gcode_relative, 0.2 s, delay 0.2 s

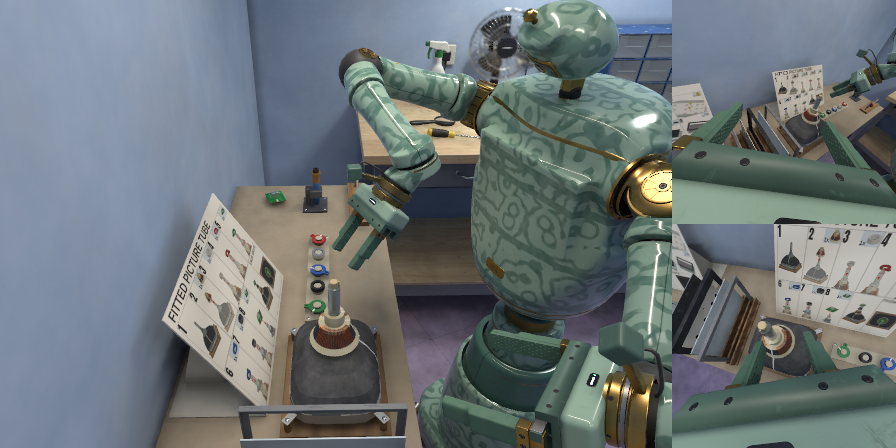R 511 -1 1083, 63 5 -77, 10 -100 1, 53. L 533 394 1210, 49 -82 -31, -87 -49 -7, 110. Base. Camera 798 645 1620, -32 -77 -56, -92 38 -1

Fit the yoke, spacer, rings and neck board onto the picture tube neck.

T1 G91 G1 X-5.8 Y-39.5 Z21.3 A0.2 B-0.5 C3.0 S52.8
